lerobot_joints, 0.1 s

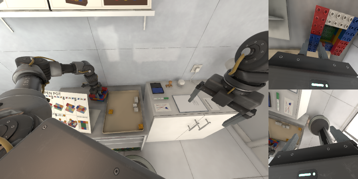R joints 135 24 -103 128 -68 36 -133, 380 -146 404, 0 0 -100, -51 -86 0, 110. L joints 85 63 -110 88 -65 -1 40, 468 519 69, 0 0 -100, 97 25 0, 30. Torso joints 753. Base. Camera 123 31 689, 63 27 -73, 39 -92 0
{"right_j1.pos": 135.2, "right_j2.pos": 24.1, "right_j3.pos": -102.7, "right_j4.pos": 128.5, "right_j5.pos": -67.9, "right_j6.pos": 36.0, "right_j7.pos": -132.8, "right_grip.pos": 100, "left_j1.pos": 85.4, "left_j2.pos": 63.3, "left_j3.pos": -110.3, "left_j4.pos": 88.4, "left_j5.pos": -65.4, "left_j6.pos": -1.3, "left_j7.pos": 39.6, "left_grip.pos": 28, "t1.pos": 752.8, "forward.pos": 0.0, "left.pos": 0.0, "turn_left.pos": 0.0}

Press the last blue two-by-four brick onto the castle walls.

{"right_j1.pos": 135.0, "right_j2.pos": 23.5, "right_j3.pos": -102.9, "right_j4.pos": 127.6, "right_j5.pos": -68.1, "right_j6.pos": 36.0, "right_j7.pos": -133.3, "right_grip.pos": 100, "left_j1.pos": 83.4, "left_j2.pos": 62.3, "left_j3.pos": -110.6, "left_j4.pos": 86.1, "left_j5.pos": -63.4, "left_j6.pos": -1.1, "left_j7.pos": 38.5, "left_grip.pos": 18, "t1.pos": 752.4, "forward.pos": 0.0, "left.pos": 0.0, "turn_left.pos": 0.0}
